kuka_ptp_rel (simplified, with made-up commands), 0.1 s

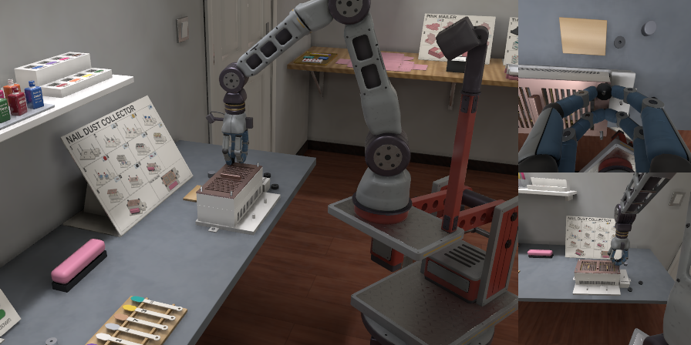R joints 47 13 118 0 50 95, 619 -322 895, 0 1 -100, -79 -62 0, 16, tips 18 -17 146, 18 16 146, -18 5 142, -18 -5 142. Torso joints 276. Base. Camera 1489 954 1530, -55 -73 -40, -80 60 0

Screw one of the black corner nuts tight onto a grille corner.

GRIP(1.3)
SET_thumb({thumb_x -0.4, thumb_y -6.8, thumb_z 4.5})
SET_index({index_x 0.0, index_y 8.6, index_z 7.1})
SET_middle({middle_x 0.0, middle_y 5.9, middle_z 4.6})
SET_ring({ring_x 0.0, ring_y -5.0, ring_z 5.2})
